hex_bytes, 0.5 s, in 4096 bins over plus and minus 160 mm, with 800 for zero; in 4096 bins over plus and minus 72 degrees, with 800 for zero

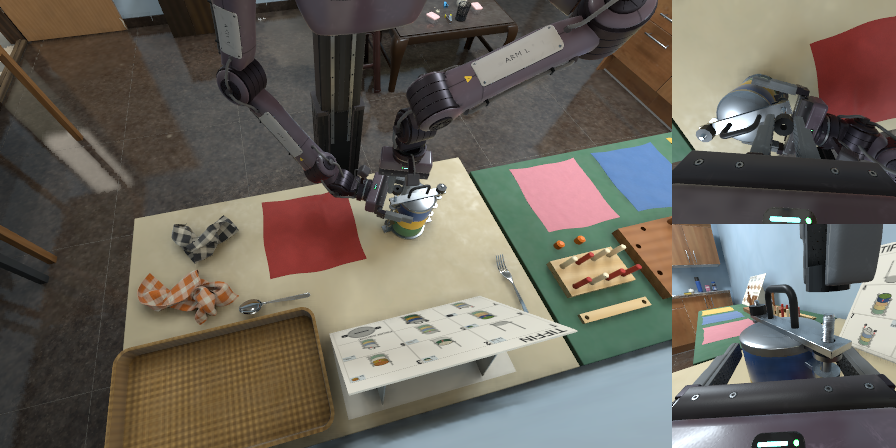R 216 723 497, 95 0 -30, -30 0 -95, 110. L 158 639 479, 0 100 0, -99 0 13, 23. Base. Camera 844, 1 86 51, 100 -1 0

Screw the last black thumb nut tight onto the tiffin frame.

7EC7FB7FB8008008002B08017FE817800800800FFF800800800
